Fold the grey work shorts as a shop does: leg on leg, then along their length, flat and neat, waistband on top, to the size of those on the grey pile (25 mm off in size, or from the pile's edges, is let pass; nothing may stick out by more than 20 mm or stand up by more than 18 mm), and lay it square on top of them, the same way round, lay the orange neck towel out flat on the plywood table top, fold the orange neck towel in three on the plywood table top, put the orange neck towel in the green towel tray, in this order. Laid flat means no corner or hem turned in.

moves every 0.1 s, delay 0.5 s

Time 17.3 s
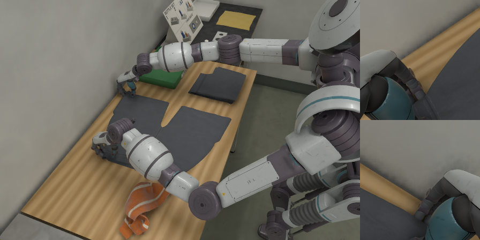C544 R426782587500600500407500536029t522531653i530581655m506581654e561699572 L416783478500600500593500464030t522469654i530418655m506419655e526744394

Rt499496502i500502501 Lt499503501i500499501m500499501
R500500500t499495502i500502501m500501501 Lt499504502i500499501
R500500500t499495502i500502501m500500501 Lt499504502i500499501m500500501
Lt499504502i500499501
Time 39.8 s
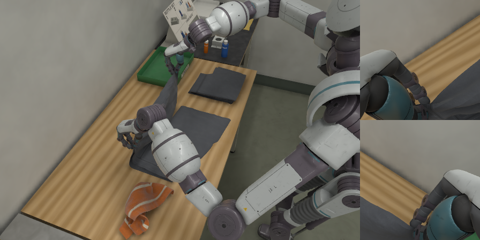C544 R495724561500600500407500536000t520551652i532564655m504563653e618660614 L450750465500600500593500464000t523451652i533432655m507436653e541735369

R521514493 L512505495
R522515493 L513506495
R522516492 L513507495
R523516492 L512507495
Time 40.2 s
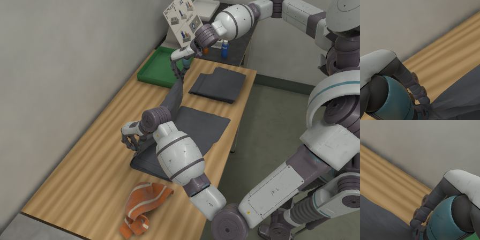C544 R502728559500600500407500536000t520551652i532564655m504563653e622662615 L454752463500600500593500464000t523451652i533432655m507436653e543736367

R523518492e512504502 L512507495
R522518492e511504502 L513508495
R522519491e511505502 L513509495
R523520492 L513510495
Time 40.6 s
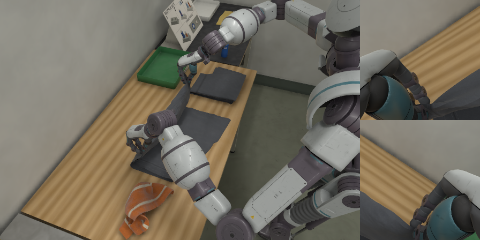C544 R511734556500600500407500536000t520551652i532564655m504563653e627664616 L459754461500600500593500464000t523451652i533432655m507436653e547738364

R522519492 L511509496
R522521492 L512511496
R522521492 L512511496
R522521492 L511511495e508501490
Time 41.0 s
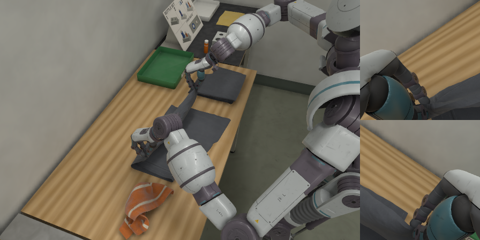C544 R520741552500600500407500536000t520551652i532564655m504563653e632666617 L464757459500600500593500464000t523451652i533432655m507436653e551739360

R521521492 L510512495
R520521492 L510512496
R519520492e507506500 L510512497
R518520493e506505500 L509511497
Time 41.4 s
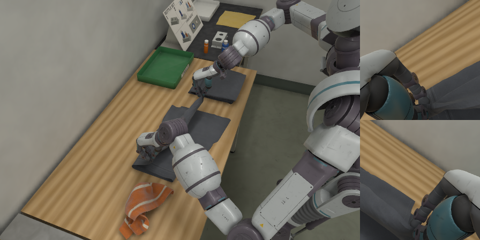C544 R530751549500600500407500536000t520551652i532564655m504563653e637671618 L470762457500600500593500464000t523451652i533432655m507436653e556741356

R518519494 L509511496
R517519494 L509512496
R516518494 L508511497
R515518494 L507510497
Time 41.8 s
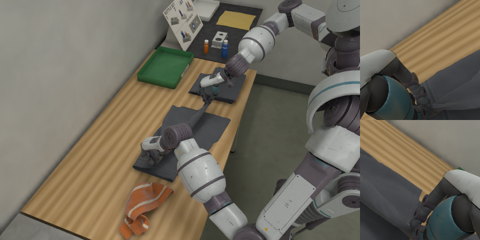C544 R537758546500600500407500536000t520551652i532564655m504563653e640674617 L474766455500600500593500464000t523451652i533432655m507436653e559742353

R514517495 L506509497
R513515495 L505508497
R512514495 L505508498
R511513496 L504508498
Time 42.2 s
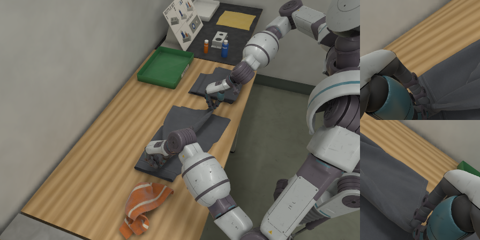C544 R545766543500600500407500536000t520551652i532564655m504563653e643677617 L477771454500600500593500464000t523451652i533432655m507436653e563743351

R510513496e501503500 L504507498
R508511497 L503506498
R505506498 L502504499
hold
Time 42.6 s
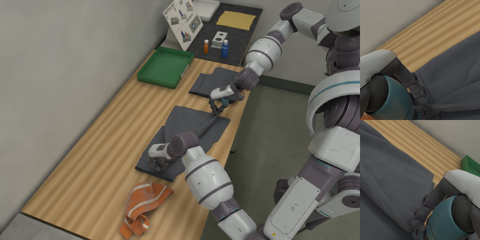C544 R550773541500600500407500536000t520551652i532564655m504563653e645681617 L480775453500600500593500464000t523451652i533432655m507436653e566744349

hold
hold
R502501500 L501501499
R503501499 L502501499
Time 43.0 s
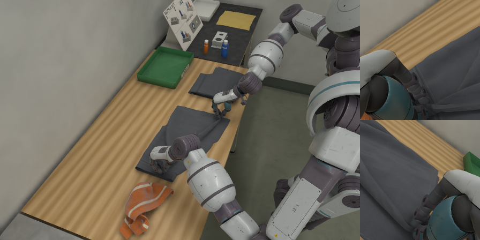C544 R554778539500600500407500536000t520551652i532564655m504563653e645683616 L481778452500600500593500464000t523451652i533432655m507436653e568745348

R505501498 L503501499
R506501498 L503501499
R507502498 L502501499
R506502498 L502501499
L501500499
hold
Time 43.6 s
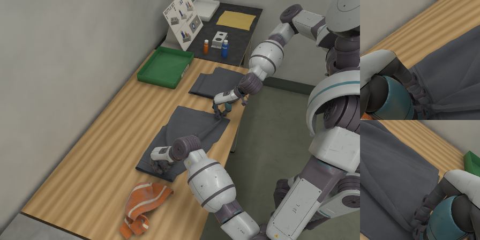C544 R554778539500600500407500536000t520551652i532564655m504563653e646683616 L482778452500600500593500464000t523451652i533432655m507436653e569745348

hold
hold
hold
Lt495515501
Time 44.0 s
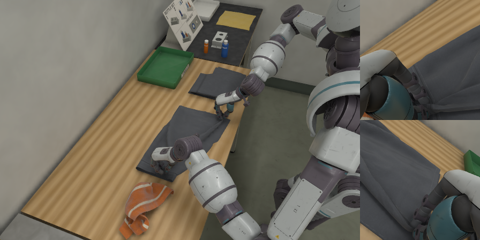C544 R557779538500600500407500536000t520551652i532564655m504563653e647684616 L483778452500600500593500464000t523451652i533432655m507436653e570745347

Lt493525502
Lt493525502
Lt495524499
Lt496518499
hold
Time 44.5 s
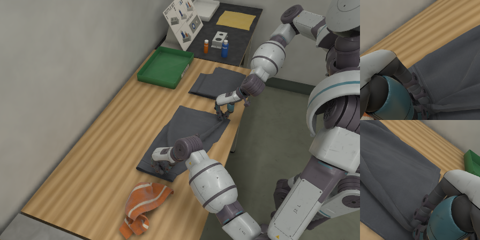C544 R557779538500600500407500536000t520551652i532564655m504563653e647684616 L483778452500600500593500464000t522454653i532434654m507437653e570745347

Lt499505499
hold
hold
hold
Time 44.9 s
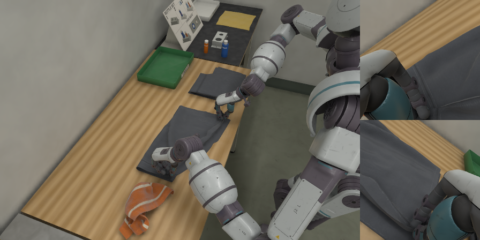C544 R557779538500600500407500536000t520551652i532564655m504563653e647684616 L483778452500600500593500464016t514487654i529456644m507445648e570745347

hold
Rt504526489
Rt497482501 Lt500499500
Rt496476503
Rt496475502m502492496
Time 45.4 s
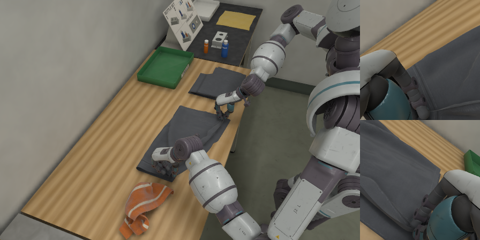C544 R557779538500600500407500536000t520551652i532564655m504563653e647684616 L483778452500600500593500464021t513492653i529456644m507445648e570745347

Rt497476500
Rt497480499
hold
Rt499494499
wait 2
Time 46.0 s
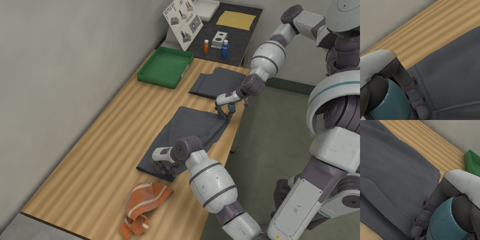C544 R557779538500600500407500536000t516528654i528544645m506554649e647684616 L483778452500600500593500464020t513491653i529456644m507445648e570745347

hold
hold
Lt500498500i501486507m499488504
Lt499504501i501492502m499490502
